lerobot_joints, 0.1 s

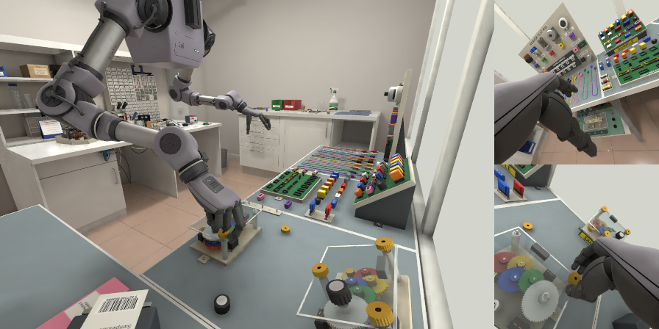R joints -26 33 104 12 -42 29, 351 -452 87, 0 -1 -100, 98 -20 0, 29, tips 15 24 125, 22 69 126, 5 68 125, -11 40 64, -27 38 58. L joints -46 21 133 -4 -36 23, 289 320 189, 24 0 -97, -97 0 -24, 96, tips 15 12 123, 26 -105 124, 5 -106 125, -16 -106 122, -40 -102 103. Torso joints 575. Base. Camera 503 -867 391, -22 92 -31, 97 22 -1
{"right_j1.pos": -25.9, "right_j2.pos": 32.8, "right_j3.pos": 103.9, "right_j4.pos": 12.1, "right_j5.pos": -42.2, "right_j6.pos": 29.0, "right_grip.pos": 31, "right_thumb_x.pos": 15.1, "right_thumb_y.pos": 24.4, "right_thumb_z.pos": 124.5, "right_index_x.pos": 22.4, "right_index_y.pos": 69.1, "right_index_z.pos": 125.6, "right_middle_x.pos": 5.0, "right_middle_y.pos": 68.3, "right_middle_z.pos": 125.1, "right_ring_x.pos": -11.3, "right_ring_y.pos": 40.0, "right_ring_z.pos": 64.1, "right_little_x.pos": -27.1, "right_little_y.pos": 37.6, "right_little_z.pos": 58.0, "left_j1.pos": -46.3, "left_j2.pos": 20.5, "left_j3.pos": 132.6, "left_j4.pos": -4.0, "left_j5.pos": -35.8, "left_j6.pos": 23.4, "left_grip.pos": 100, "left_thumb_x.pos": 15.0, "left_thumb_y.pos": 12.0, "left_thumb_z.pos": 123.1, "left_index_x.pos": 25.9, "left_index_y.pos": -105.4, "left_index_z.pos": 124.4, "left_middle_x.pos": 5.0, "left_middle_y.pos": -106.2, "left_middle_z.pos": 125.3, "left_ring_x.pos": -16.1, "left_ring_y.pos": -106.3, "left_ring_z.pos": 121.7, "left_little_x.pos": -39.7, "left_little_y.pos": -102.0, "left_little_z.pos": 103.2, "t1.pos": 575.0, "forward.pos": 0.0, "left.pos": 0.0, "turn_left.pos": 0.0}

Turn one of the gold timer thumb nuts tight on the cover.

{"right_j1.pos": -26.6, "right_j2.pos": 42.1, "right_j3.pos": 103.0, "right_j4.pos": 41.3, "right_j5.pos": -36.5, "right_j6.pos": -4.3, "right_grip.pos": 30, "right_thumb_x.pos": 14.7, "right_thumb_y.pos": 24.6, "right_thumb_z.pos": 124.8, "right_index_x.pos": 22.0, "right_index_y.pos": 68.4, "right_index_z.pos": 125.4, "right_middle_x.pos": 5.0, "right_middle_y.pos": 68.5, "right_middle_z.pos": 124.3, "right_ring_x.pos": -11.4, "right_ring_y.pos": 40.1, "right_ring_z.pos": 65.7, "right_little_x.pos": -26.6, "right_little_y.pos": 37.5, "right_little_z.pos": 58.4, "left_j1.pos": -46.2, "left_j2.pos": 20.4, "left_j3.pos": 132.6, "left_j4.pos": -4.1, "left_j5.pos": -35.9, "left_j6.pos": 23.3, "left_grip.pos": 100, "left_thumb_x.pos": 15.0, "left_thumb_y.pos": 11.9, "left_thumb_z.pos": 123.1, "left_index_x.pos": 25.9, "left_index_y.pos": -105.4, "left_index_z.pos": 124.4, "left_middle_x.pos": 5.0, "left_middle_y.pos": -106.2, "left_middle_z.pos": 125.3, "left_ring_x.pos": -16.1, "left_ring_y.pos": -106.3, "left_ring_z.pos": 121.7, "left_little_x.pos": -39.7, "left_little_y.pos": -102.0, "left_little_z.pos": 103.2, "t1.pos": 575.0, "forward.pos": 0.1, "left.pos": 0.0, "turn_left.pos": 0.0}
